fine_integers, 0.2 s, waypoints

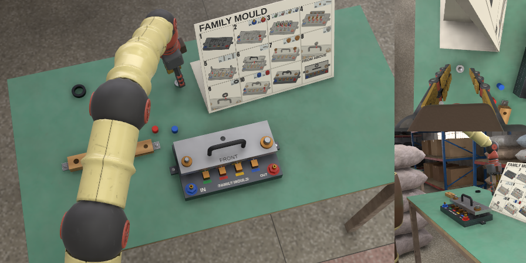R 588 -546 75, -2 -14 -99, -99 17 0, 48. Base. Camera -99 -149 1433, 33 -23 -91, -56 -83 1
58803,-54582,7508,19567,-23178,1382,4783,0,0,0

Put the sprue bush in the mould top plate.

58836,-54635,6586,19585,-23169,1379,4784,3,-1,0
